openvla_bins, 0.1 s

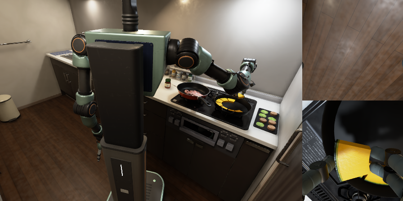R 646 -42 1068, 10 82 56, -93 28 -25, 42, tips 0 -30 146, 12 30 147, -12 30 147. L -392 422 1201, -9 79 60, -26 57 -78, 126, tips 0 75 145, 12 -74 147, -12 -74 147. Base. Camera 1487, 2 -86 -51

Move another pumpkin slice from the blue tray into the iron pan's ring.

127 130 129 129 124 121 56 128 128 128 128 128 128 128 128 128 128 128 128 128 128 128 255 128 128 128 128 128 128 128 128 128 128 128 128
